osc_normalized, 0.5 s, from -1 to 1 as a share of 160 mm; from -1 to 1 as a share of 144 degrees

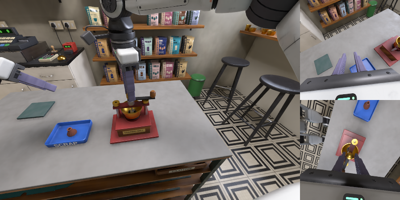R 501 -81 182, 0 0 -100, 100 3 0, 37. L 630 202 199, 51 -35 -79, -57 -82 0, 32. Base. Camera 150 -30 433, 73 -27 -63, -35 -94 0

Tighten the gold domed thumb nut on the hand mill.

[-0.001, 0.002, 0.003, 0.002, -0.001, 0.162, 0.42, 0.000, 0.000, 0.000, 0.000, 0.000, 0.000, 0.50, 0.000, 0.000, 0.000]
